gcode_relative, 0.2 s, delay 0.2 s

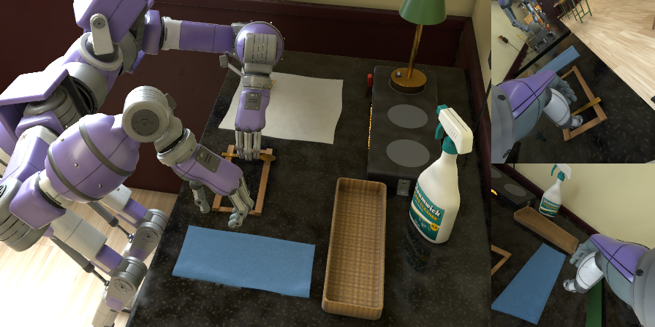R 498 -376 182, 0 0 -100, 100 2 0, 38, tips 15 21 124, 21 73 125, 4 73 125, -12 74 122. L 459 -43 40, 0 0 -100, -9 100 0, 34, tips 15 -22 124, 21 -70 125, 4 -71 125, -13 -71 121. Base. Camera 710 -1048 909, -18 73 -66, 97 24 0

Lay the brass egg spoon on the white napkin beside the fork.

T1 G91 G1 X0.0 Y0.0 Z0.0 A0.0 B0.0 C0.0 S37.2
T2 G91 G1 X-0.2 Y0.7 Z-4.4 A0.0 B0.0 C0.0 S23.8
T2 M100 (thumb) 0.0 -1.0 0.0
T2 M100 (index) 0.0 2.1 0.0
T2 M100 (middle) 0.0 2.1 0.0
T2 M100 (ring) 0.0 2.6 0.0
